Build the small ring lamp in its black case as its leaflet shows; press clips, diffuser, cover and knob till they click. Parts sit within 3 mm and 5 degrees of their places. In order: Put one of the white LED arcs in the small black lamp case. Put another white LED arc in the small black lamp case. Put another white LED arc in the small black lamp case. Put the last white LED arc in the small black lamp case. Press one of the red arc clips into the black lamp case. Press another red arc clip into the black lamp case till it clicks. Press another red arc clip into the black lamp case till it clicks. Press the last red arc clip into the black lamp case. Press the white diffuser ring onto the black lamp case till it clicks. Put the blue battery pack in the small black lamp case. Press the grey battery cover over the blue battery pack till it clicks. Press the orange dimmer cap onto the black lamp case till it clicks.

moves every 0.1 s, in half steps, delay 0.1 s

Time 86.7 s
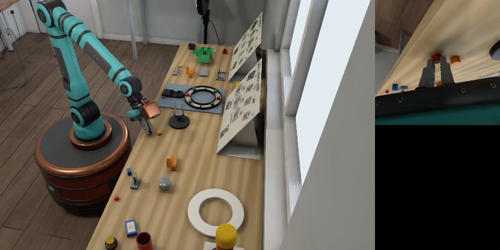C541 R459756524535583457578500563013

R506454532499514498500
R507462534499514498500
R506474526500510500500
R504486516
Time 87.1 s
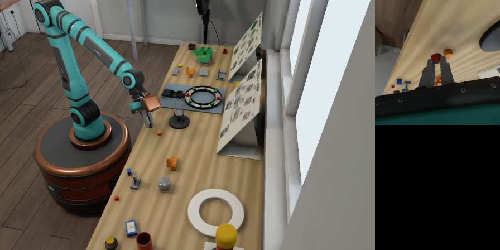C541 R461748530532583454583500556013

hold
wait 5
R499500503
hold
hold
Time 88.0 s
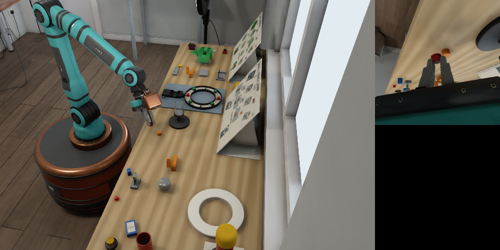C541 R461748530531583454583500556013

hold
R502488514500506500500
R508478531500510500500
R524468555500518500500
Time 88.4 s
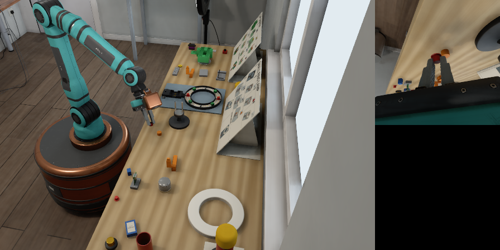C541 R462747532530583453585500553013

R543464573500526500500
R564468584500530500500
R578474587500534500500
R586484586500534500500
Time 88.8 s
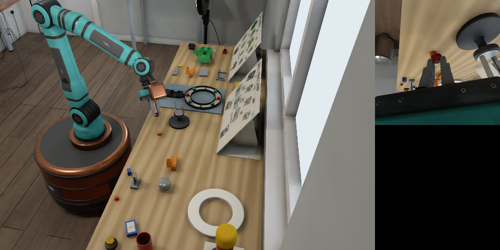C541 R469742543523583449591500541013

R591490586500536500500
R595494585500534500500
R598496581500534500500
R599498579500534500500
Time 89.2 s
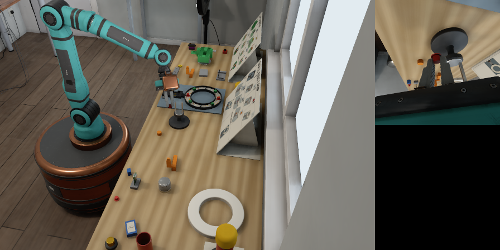C541 R487741559511583445598500519013

R602502575500536500500
R605508568500536500500
R608516558500534500500
R606526539502532499500
